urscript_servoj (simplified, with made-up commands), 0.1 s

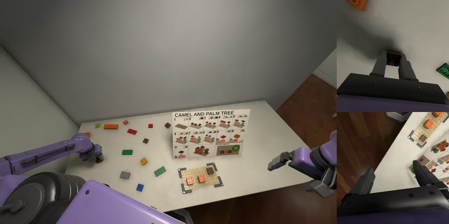R joints 153 80 35 132 67 108 -152, 370 -300 1086, 0 0 -100, 26 97 0, 94. L joints 100 112 38 110 -96 -61 -111, 242 515 778, 0 0 -100, 71 -71 0, 31. Torso joints 826. Base. Camera 123 28 1538, 61 23 -76, 35 -93 0
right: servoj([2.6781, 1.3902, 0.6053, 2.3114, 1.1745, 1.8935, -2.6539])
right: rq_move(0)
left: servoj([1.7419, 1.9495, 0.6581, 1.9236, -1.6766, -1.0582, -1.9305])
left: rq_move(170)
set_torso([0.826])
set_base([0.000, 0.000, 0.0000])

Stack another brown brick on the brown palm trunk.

left: servoj([1.7399, 1.9532, 0.6605, 1.9266, -1.6778, -1.0599, -1.9305])
left: rq_move(255)
set_base([0.000, 0.000, -0.0002])
